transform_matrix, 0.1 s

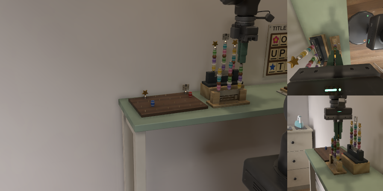R 455 0 1006, 0 0 -100, -100 3 0, 4. Camera -578 574 1262, 93 -19 -33, -21 -98 -1
matrix: -0.025 -1.000 0.000 0.455 -1.000 0.025 -0.001 0.000 0.001 0.000 -1.000 1.006; gripper: 0.004

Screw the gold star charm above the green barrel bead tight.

matrix: -0.493 -0.870 -0.001 0.455 -0.870 0.493 0.000 -0.001 0.001 0.001 -1.000 1.006; gripper: 0.000
